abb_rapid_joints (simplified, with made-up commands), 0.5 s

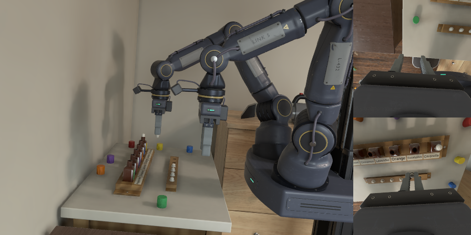R joints -22 40 -6 85 -17 62 27, 509 -85 126, -1 0 -100, 0 -100 0, 11. L joints -21 5 -25 114 -20 61 5, 362 279 172, 0 0 -100, -1 -100 0, 46. Torso joints 495. Base. Camera 434 1077 383, 1 -99 -17, -100 -2 8
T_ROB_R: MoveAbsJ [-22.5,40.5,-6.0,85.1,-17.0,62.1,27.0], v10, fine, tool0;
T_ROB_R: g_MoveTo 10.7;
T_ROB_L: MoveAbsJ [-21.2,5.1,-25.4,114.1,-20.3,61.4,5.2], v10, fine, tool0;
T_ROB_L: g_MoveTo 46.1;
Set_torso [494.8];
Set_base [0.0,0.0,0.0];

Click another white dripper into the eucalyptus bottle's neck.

T_ROB_R: MoveAbsJ [-18.3,48.2,-5.9,70.7,-16.3,67.1,21.6], v150, fine, tool0;
T_ROB_R: g_MoveTo 0.0;
T_ROB_L: MoveAbsJ [-21.2,5.0,-25.4,114.2,-20.3,61.5,5.3], v10, fine, tool0;
Set_base [0.1,-0.1,0.0];
